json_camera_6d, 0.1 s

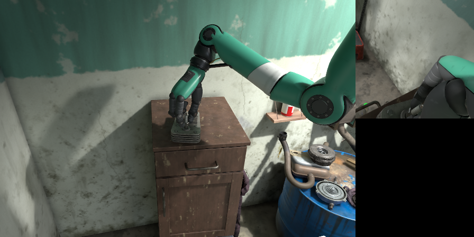R 26 5 861, 0 86 51, -77 32 -55, 5, tips 21 40 154, 24 76 155, 9 54 93. Camera 1297, 0 -86 -50
{"arm": {"position": [0.026, 0.005, 0.861], "rotation": [0.637, 0.394, -0.663, -0.771, 0.324, -0.549], "gripper": 0.005, "thumb": [0.021, 0.040, 0.154], "index": [0.024, 0.076, 0.155], "middle": [0.009, 0.054, 0.093]}}

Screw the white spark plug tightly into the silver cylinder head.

{"arm": {"position": [0.026, 0.005, 0.861], "rotation": [0.617, 0.392, -0.683, -0.787, 0.315, -0.530], "gripper": 0.000, "thumb": [0.022, 0.047, 0.152], "index": [0.025, 0.071, 0.153], "middle": [0.009, 0.054, 0.092]}}
